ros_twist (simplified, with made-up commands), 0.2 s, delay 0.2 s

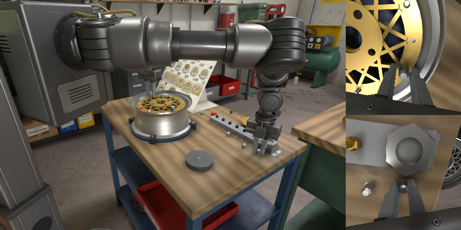R 428 -609 18, 0 0 -100, -16 -99 0, 16. L 510 -81 138, 0 0 -100, 18 98 0, 24. Base. Camera -295 -621 477, 80 42 -43, 46 -89 -1

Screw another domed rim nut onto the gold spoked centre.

right_twist: {linear: {x: 0.000, y: 0.000, z: 0.000}, angular: {x: 0.00, y: 0.00, z: 0.00}}
right_gripper: {position: 0.000}
left_twist: {linear: {x: 0.001, y: 0.001, z: 0.004}, angular: {x: 0.01, y: 0.00, z: -0.17}}
left_gripper: {position: 0.000}
cmd_vel: {linear: {x: 0.000, y: 0.000}, angular: {z: 0.00}}
